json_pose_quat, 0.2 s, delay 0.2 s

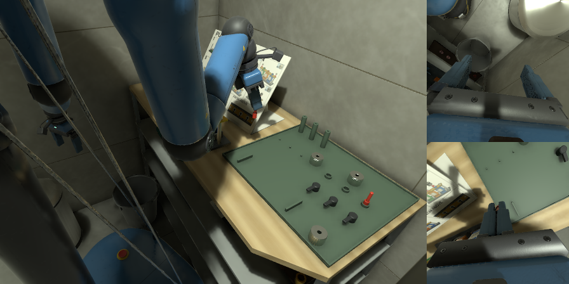R 504 -129 903, 27 -21 -94, -60 -80 1, 7. L 144 510 607, 0 0 -100, -30 95 0, 94. Base. Camera -111 -480 1290, 61 51 -61, 66 -75 2
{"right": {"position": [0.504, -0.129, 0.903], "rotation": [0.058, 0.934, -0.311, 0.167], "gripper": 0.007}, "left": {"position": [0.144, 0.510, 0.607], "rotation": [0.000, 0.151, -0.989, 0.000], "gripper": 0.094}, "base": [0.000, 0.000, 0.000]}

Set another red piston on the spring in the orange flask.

{"right": {"position": [0.496, -0.027, 0.927], "rotation": [0.048, 0.949, -0.264, 0.167], "gripper": 0.004}}
